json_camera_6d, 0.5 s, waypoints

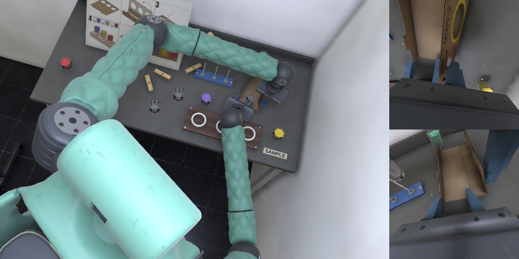R 213 -122 1512, 35 -40 85, 85 51 -12, 54. L 286 -108 1482, -18 47 87, 83 54 -12, 0. Base. Camera 1349, 10 -36 -93
{"right": {"position": [0.213, -0.122, 1.512], "rotation": [0.386, -0.762, -0.519, 0.852, 0.511, -0.117], "gripper": 0.054}, "left": {"position": [0.286, -0.108, 1.482], "rotation": [0.523, -0.701, 0.485, 0.834, 0.539, -0.120], "gripper": 0.000}, "base": [0.000, 0.000, 0.000]}

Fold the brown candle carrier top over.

{"right": {"position": [0.214, -0.117, 1.520], "rotation": [0.401, -0.763, -0.507, 0.847, 0.519, -0.111], "gripper": 0.053}, "left": {"position": [0.282, -0.111, 1.483], "rotation": [0.523, -0.701, 0.484, 0.833, 0.540, -0.118], "gripper": 0.000}, "base": [0.000, 0.000, 0.000]}
